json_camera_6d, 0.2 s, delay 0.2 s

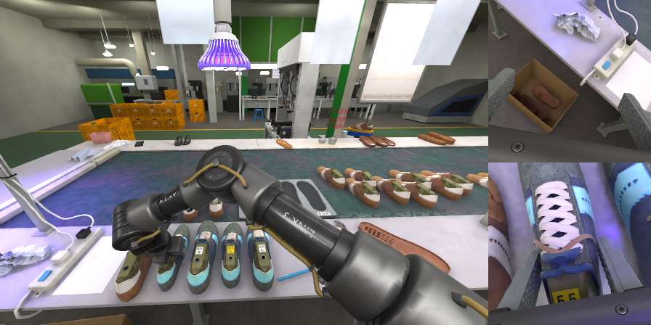R -246 319 581, -2 64 77, 100 -2 4, 56. L -620 255 176, -42 27 87, 82 -30 48, 110. Base. Head -24 26. Camera 579, 0 -90 -44
{"right": {"position": [-0.246, 0.319, 0.581], "rotation": [-0.039, -0.768, 0.640, 0.999, -0.019, 0.038], "gripper": 0.056}, "left": {"position": [-0.620, 0.255, 0.176], "rotation": [-0.389, -0.916, 0.095, 0.822, -0.299, 0.485], "gripper": 0.110}, "base": [0.000, 0.000, 0.000], "head": [-0.417, 0.455]}

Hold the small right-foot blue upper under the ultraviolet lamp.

{"right": {"position": [-0.246, 0.282, 0.563], "rotation": [-0.037, -0.764, 0.644, 0.999, -0.013, 0.043], "gripper": 0.047}, "left": {"position": [-0.620, 0.255, 0.176], "rotation": [-0.389, -0.916, 0.095, 0.822, -0.298, 0.485], "gripper": 0.110}, "base": [0.000, 0.000, 0.001], "head": [-0.417, 0.455]}
